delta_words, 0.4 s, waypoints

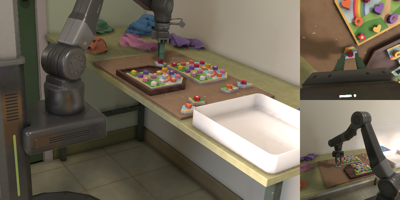R 73 572 1917, 0 100 0, 13 0 -99, 32. Base. Camera 632, 2 38 92, 100 -4 0

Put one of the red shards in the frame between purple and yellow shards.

R down 15 near 1 ccw 1 B500500500
